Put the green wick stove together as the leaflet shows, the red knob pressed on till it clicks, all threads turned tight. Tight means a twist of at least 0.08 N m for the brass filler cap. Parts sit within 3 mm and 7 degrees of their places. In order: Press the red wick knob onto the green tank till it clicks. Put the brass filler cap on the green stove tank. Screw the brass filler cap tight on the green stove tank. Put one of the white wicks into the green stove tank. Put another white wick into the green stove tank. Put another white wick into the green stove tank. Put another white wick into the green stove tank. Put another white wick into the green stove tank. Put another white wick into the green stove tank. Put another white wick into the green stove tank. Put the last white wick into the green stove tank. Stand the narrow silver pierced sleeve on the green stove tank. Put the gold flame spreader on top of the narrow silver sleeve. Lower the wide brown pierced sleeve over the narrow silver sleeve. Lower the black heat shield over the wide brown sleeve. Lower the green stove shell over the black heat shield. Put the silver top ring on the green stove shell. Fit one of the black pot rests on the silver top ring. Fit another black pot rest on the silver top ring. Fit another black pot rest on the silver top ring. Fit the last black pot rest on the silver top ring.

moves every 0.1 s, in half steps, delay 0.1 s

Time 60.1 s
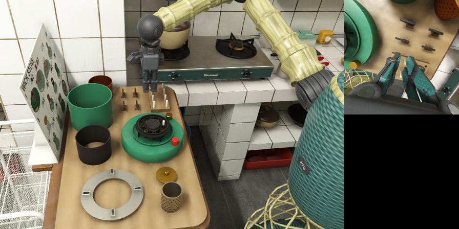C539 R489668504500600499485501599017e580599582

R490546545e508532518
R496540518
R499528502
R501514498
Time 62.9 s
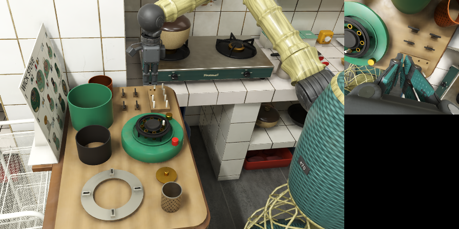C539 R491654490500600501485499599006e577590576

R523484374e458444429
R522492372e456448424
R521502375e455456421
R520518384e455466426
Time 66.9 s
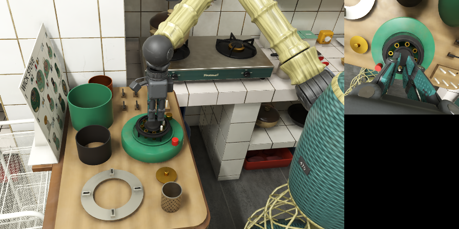C539 R497661455500600500485500599017e560575551

R478510622e545550581
R479518620e544554576
R479528620e542556571
R479536620e541560567
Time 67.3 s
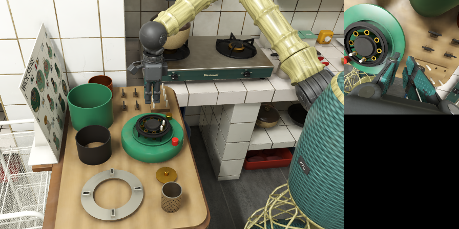C539 R492664481500600499484501599017e570585568

R480542610e537558556
R485550586e526552544
R489552558
R494546528
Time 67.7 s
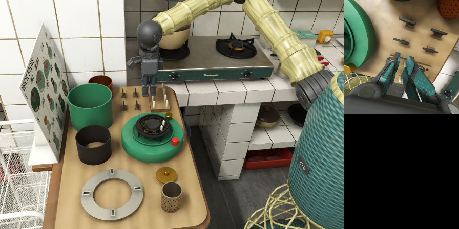C539 R488673503500600499485501599017e578598581

R500534506
R501516498
hold
hold
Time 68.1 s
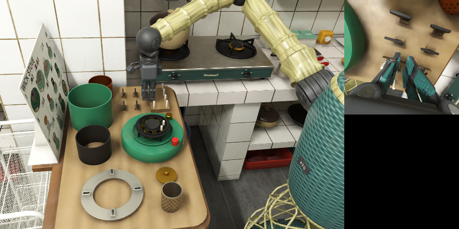C539 R488680505500600500485500599017e578601582

R501498498500500500483
hold
hold
hold
hold
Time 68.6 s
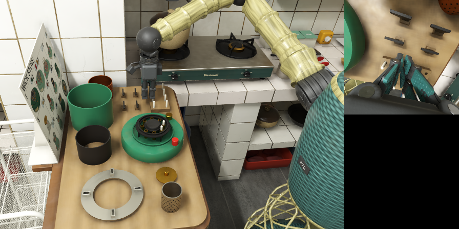C539 R488680505500600500485500599006e578601582

R501486498
R501468498
R503448491e506486496
R506432479e503476491
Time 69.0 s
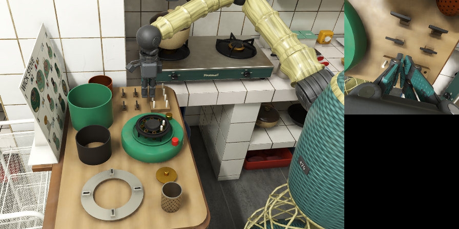C539 R488677505500600500485500599006e579600582

R508428450e492460476
R514432422e481444459
R517446402e472440449
R520456394e468442443
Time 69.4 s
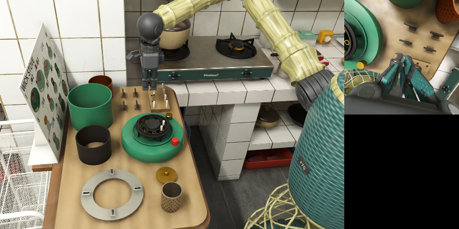C539 R490662495500600500485500599006e577592577

R522470391e466446438
R520480388e464450435
R519492398e465460440
R517502415e468470448
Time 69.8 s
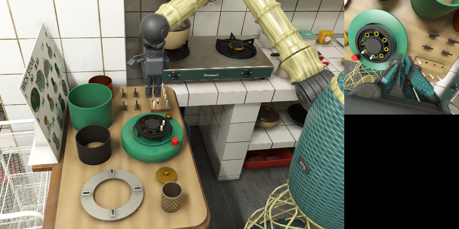C539 R494655472500600501485499599006e570579563

R511516447e477486466
R505528476e484502486
R500524494e492508499
Re497506503
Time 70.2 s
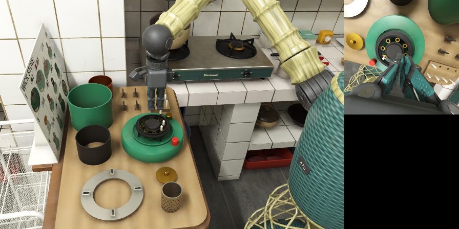C539 R496658459500600500485500599006e564575555

hold
R503500499
hold
hold
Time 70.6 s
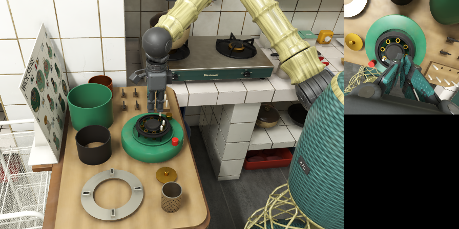C539 R496659459500600500485500599006e564576555

hold
R500500500
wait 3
R500500500
R497506501
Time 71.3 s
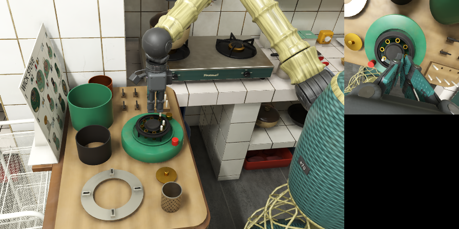C539 R496659459500600500485500599006e564576556

R497510501
R498510499
R501510498
R501510498
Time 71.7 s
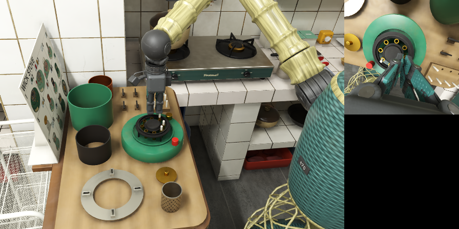C539 R496661459500600500485500599006e563577555

R500512500
R500512500
R503510499
R501510498
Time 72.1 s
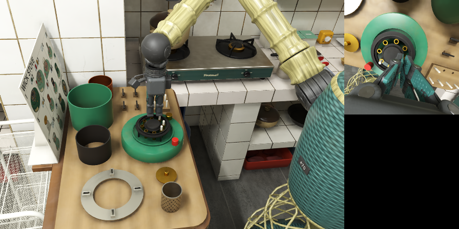C539 R496664459500600500485500599006e563577555

R500510500
R500512500
R500512500
R500510500
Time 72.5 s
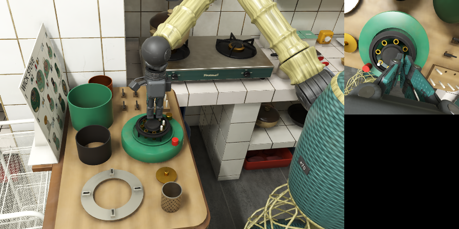C539 R496666459500600500485500599006e562578555

R500508500
R500506500
hold
hold
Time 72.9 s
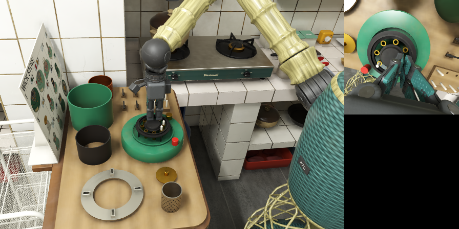C539 R496668459500600500485500599006e561578555

R500500500502500501511
Re499506504
R501500498
hold
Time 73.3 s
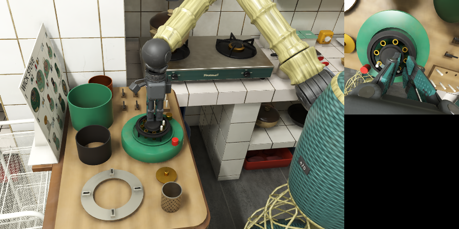C539 R496668460500600500485500599017e561578555

hold
R501490498
R500474500
R496466522
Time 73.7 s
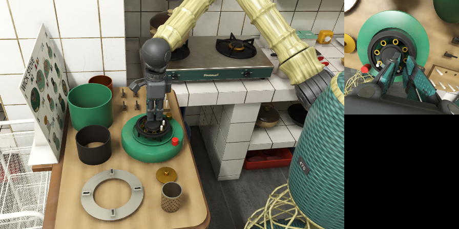C539 R496666460500600500485500599017e561578555

R490470554
R486490584e535532560
R483512603e536550569
R482532604e535556566
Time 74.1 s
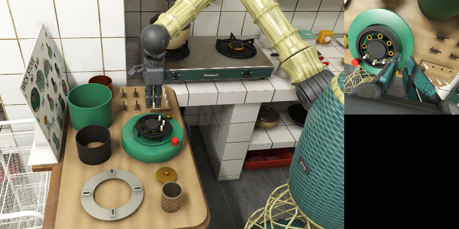C539 R494662473500600500485500599017e567581563

R482544600e531556559
R485552580
R490558556
R495552530
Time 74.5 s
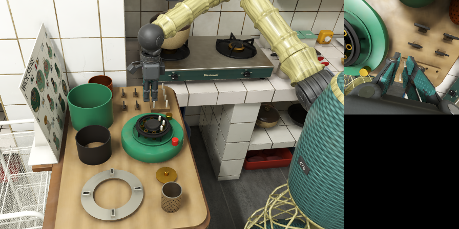C539 R490672493500600500485500599017e574593575

R499540508
R502524501
R501510498
hold
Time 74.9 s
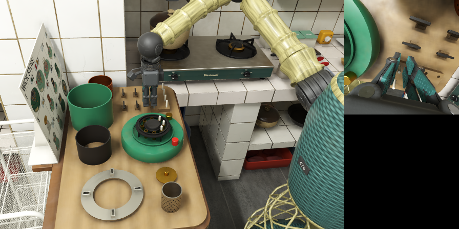C539 R490680495500600500485500599017e574596577

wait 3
R501498498
hold
hold
R501498498500500500483
hold
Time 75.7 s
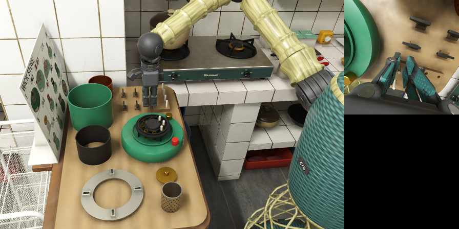C539 R490680495500600500485500599017e574596577

hold
hold
hold
R501488498
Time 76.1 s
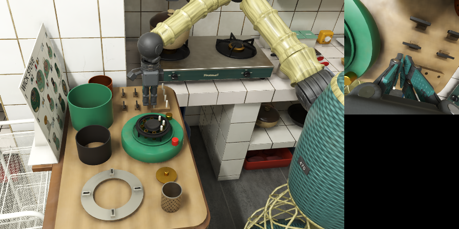C539 R490680495500600500485500599006e574596577

R501470498e507498505
R501444492e508490501
R503424482
R502414456
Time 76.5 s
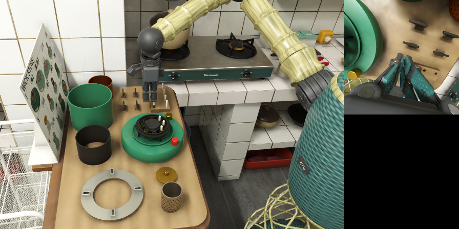C539 R490673495500600500485500599006e575595577

R505416423
R506430398e468438437
R505448384e460444430
R506468381e457448422
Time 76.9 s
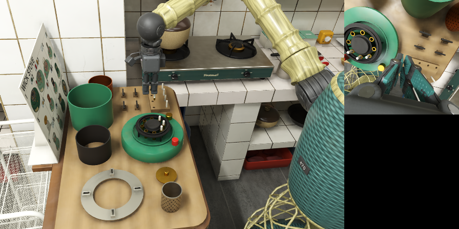C539 R491656480500600501485499599006e571582567

R508482377e454452417
R507498379e452462416
R506518387e453474420
R504534420
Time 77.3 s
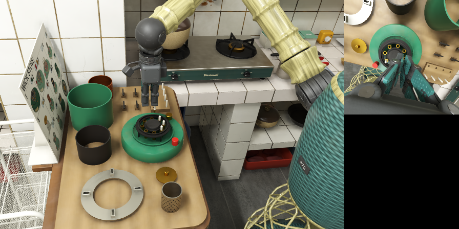C539 R492651454500600501485499599006e561572549

R501544462
R502536490
hold
hold
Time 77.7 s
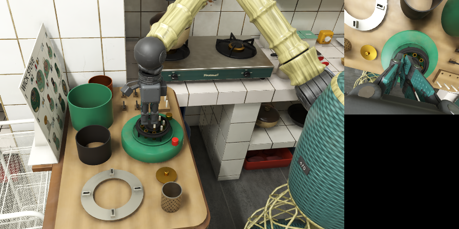C539 R492659443500600501485499599006e555570540

hold
hold
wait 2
R500502500
hold
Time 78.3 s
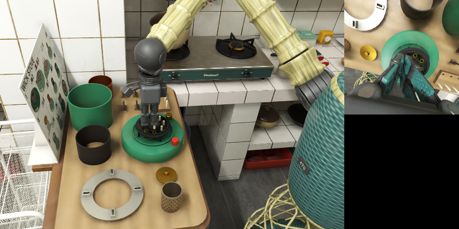C539 R492660443500600500485500599006e555571540

hold
hold
R500500500
R500504500
R501508498
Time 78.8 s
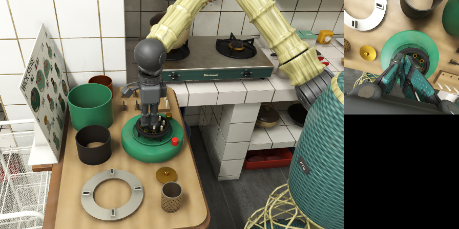C539 R492660443500600500485500599006e555571540

R501510498
R501510498
R502510501
R502510501
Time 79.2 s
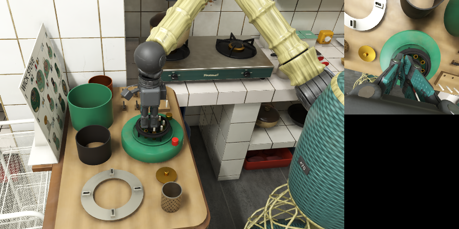C539 R492662443500600500485500599006e555571540

R500510500
R500510500
R500510500e494508504
R501510498
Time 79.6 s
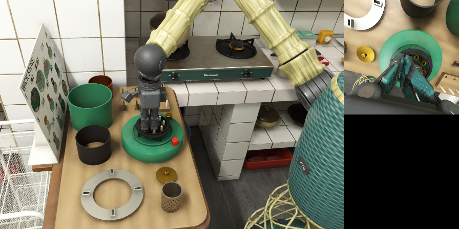C539 R492665443500600500485500599006e554572540

R500510500
R500510500
R501508498
R501508498
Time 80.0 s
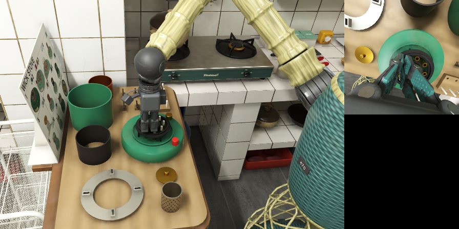C539 R492667443500600500485500599006e553573540

hold
R500502500
hold
hold
R500498500500500500511
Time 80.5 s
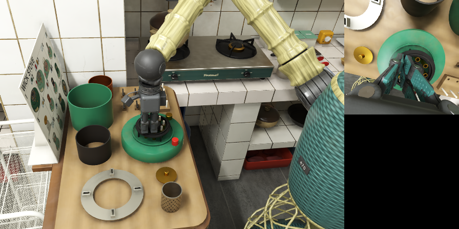C539 R492668443500600500485500599006e552573540

hold
hold
R501500498
R501496498
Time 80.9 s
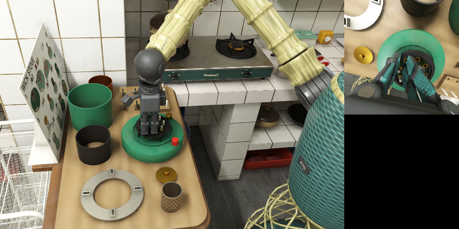C539 R492668443500600500485500599017e553573540

R501480503
R503466516
R505466551e531508548
R505478585e543522574
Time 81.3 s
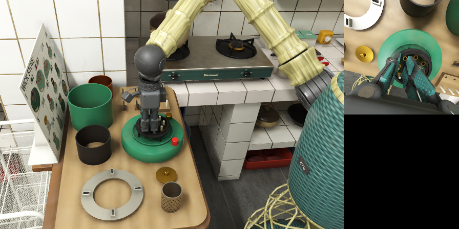C539 R492664444500600500485500599017e555572541

R504490608e553532588
R507500618e557540592
R508506621e559548593
R508510622e559554588
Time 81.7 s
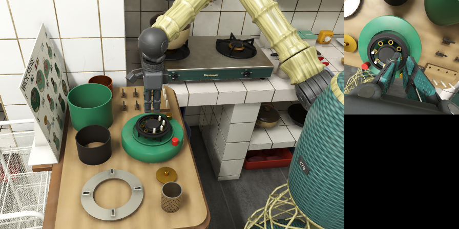C539 R494661466500600499485500599017e566579559

R506514622e560558584
R506518620e560564578
R509520619e560570574
R509524619e559580571
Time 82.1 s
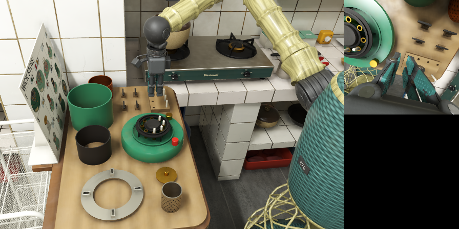C539 R495664492500600499485501599017e579592578

R507530618
R506536611
R505540589e536596546
R504544563e525588535
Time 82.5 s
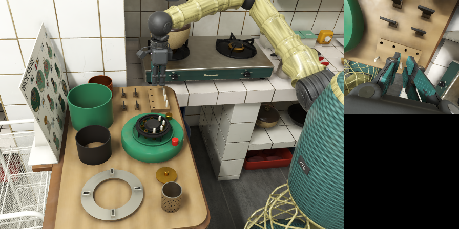C539 R497670518500600499485501599017e592610592

R502544535e511552517
R500534511
R501518498
hold
